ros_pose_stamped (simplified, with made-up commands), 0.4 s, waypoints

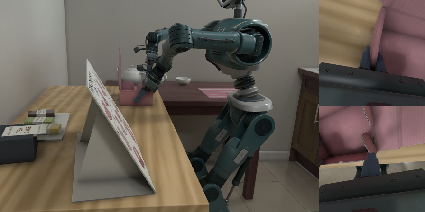R 426 -194 98, 16 21 -96, 0 -98 -22, 0. L 493 42 31, 59 -1 -81, 0 -100 0, 9. Base. Camera 552 1415 405, -12 -95 -28, -99 11 3
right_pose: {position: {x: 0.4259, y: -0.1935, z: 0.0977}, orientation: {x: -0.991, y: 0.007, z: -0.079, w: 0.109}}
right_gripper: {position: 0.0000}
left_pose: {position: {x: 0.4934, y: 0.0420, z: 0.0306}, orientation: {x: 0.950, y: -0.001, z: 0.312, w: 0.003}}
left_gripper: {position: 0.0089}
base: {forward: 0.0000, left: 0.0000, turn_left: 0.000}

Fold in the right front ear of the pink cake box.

right_pose: {position: {x: 0.4192, y: -0.2869, z: 0.0844}, orientation: {x: -0.956, y: 0.045, z: -0.211, w: 0.199}}
right_gripper: {position: 0.0002}
left_pose: {position: {x: 0.4927, y: 0.0420, z: 0.0266}, orientation: {x: 0.950, y: 0.000, z: 0.312, w: 0.001}}
left_gripper: {position: 0.0005}
